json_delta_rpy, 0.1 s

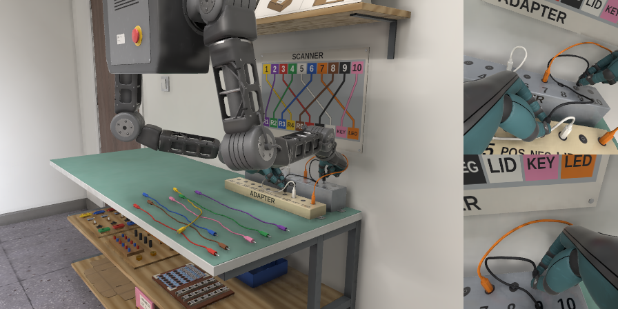R 538 -148 108, 19 54 -82, 94 -34 0, 0, tips 15 36 125, 16 58 126, 7 45 63, -10 43 56. L 434 -51 70, 20 -74 -64, -96 -26 1, 0, tips 16 -36 125, 16 -56 126, 7 -45 63, -10 -43 56. Base. Camera -510 -971 444, 60 77 -20, 79 -61 0

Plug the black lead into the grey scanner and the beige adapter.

{"right": {"thumb": {"thumb_x": 1.0, "thumb_y": 2.2, "thumb_z": -1.0}, "index": {"index_x": 0.9, "index_y": -1.8, "index_z": -0.9}}}
